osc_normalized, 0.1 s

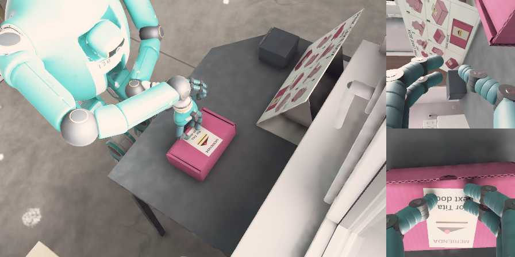R 467 -54 84, 5 0 -100, 6 100 0, 31, tips 0 -25 145, 12 24 146, -12 24 146. L 432 86 110, 85 51 -13, -10 -7 -99, 18, tips 0 18 145, 12 -17 147, -12 -17 146. Base. Camera 916 -529 1185, -35 38 -86, 84 53 -11

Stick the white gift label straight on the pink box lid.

[0.000, 0.000, 0.000, 0.000, 0.000, 0.000, 0.50, 0.000, 0.000, 0.000, 0.000, 0.000, 0.000, 0.000, 0.000, 0.000, 0.000, 0.000, 0.000, 0.000, 0.000, 0.000, 0.71, 0.000, 0.000, 0.000, 0.000, 0.000, 0.000, 0.000, 0.000, 0.000, 0.000, 0.000, 0.000]
